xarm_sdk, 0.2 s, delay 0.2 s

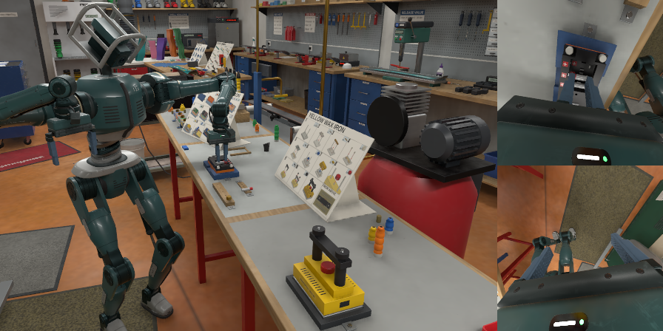R 358 -333 232, 0 0 -100, 0 -100 0, 110. L 398 257 65, 0 0 -100, -51 -86 0, 20. Base. Camera 1484 -847 622, -61 71 -36, 76 65 -1
right.set_servo_cartesian([357.6, -332.8, 232.1, -179.9, 0.0, -0.1])
right.set_gripper_position(850)
left.set_servo_cartesian([398.1, 256.5, 65.2, -180.0, 0.0, -30.6])
left.set_gripper_position(156)
base.move(0.0, 0.0, 0.0)

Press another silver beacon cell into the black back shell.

right.set_servo_cartesian([357.4, -332.9, 231.8, -179.9, 0.0, -0.1])
left.set_servo_cartesian([398.1, 256.5, 55.6, -180.0, 0.1, -30.6])
base.move(0.2, 0.0, 0.0)
